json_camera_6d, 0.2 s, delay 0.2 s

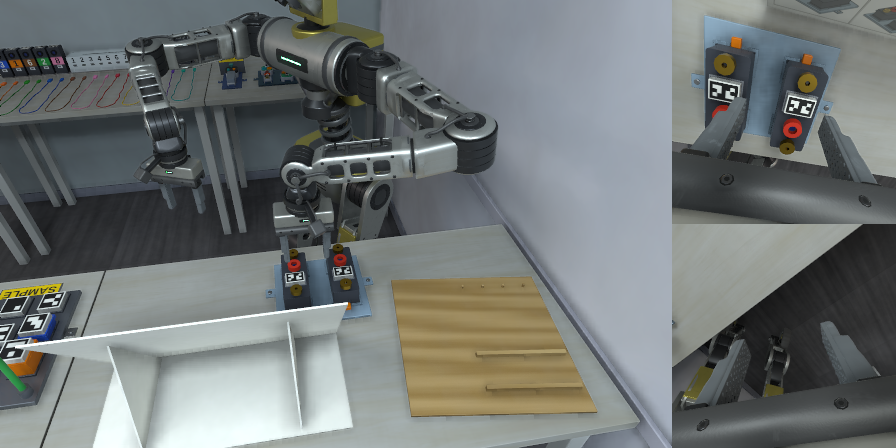R -355 -45 1037, 2 77 63, -97 -14 21, 68. L -60 60 898, 2 76 65, -99 10 -10, 70. Base. Camera 772, -2 -77 -63
{"right": {"position": [-0.355, -0.045, 1.037], "rotation": [-0.250, 0.617, -0.746, -0.968, -0.140, 0.208], "gripper": 0.068}, "left": {"position": [-0.060, 0.060, 0.898], "rotation": [0.138, 0.637, -0.758, -0.990, 0.101, -0.095], "gripper": 0.070}, "base": [0.000, 0.000, 0.000]}

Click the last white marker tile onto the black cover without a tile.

{"right": {"position": [-0.354, -0.045, 1.037], "rotation": [-0.250, 0.616, -0.747, -0.968, -0.141, 0.207], "gripper": 0.068}, "left": {"position": [0.008, 0.073, 0.851], "rotation": [0.138, 0.628, -0.766, -0.990, 0.105, -0.093], "gripper": 0.070}, "base": [0.000, 0.000, 0.000]}
